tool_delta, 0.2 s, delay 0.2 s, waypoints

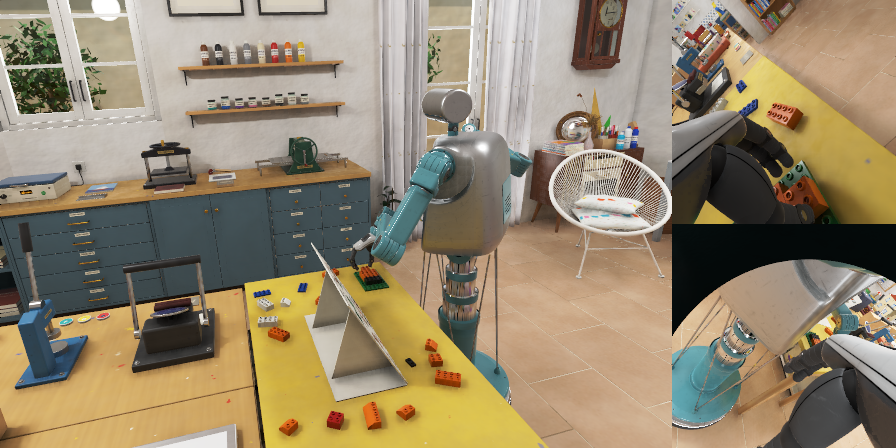R 588 465 1955, -1 100 0, -50 0 -87, 96, tips 15 -12 123, 21 106 124, 4 106 125. L 76 715 1548, 1 100 -2, 97 0 24, 42, tips 15 -18 124, 21 -75 125, 4 -75 125. Base. Camera 756, -2 33 95, 100 5 0

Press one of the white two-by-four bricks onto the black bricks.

R500500500t500500500i500500500 L485455488500500500502t500501500i500500500m500500500 B500500500
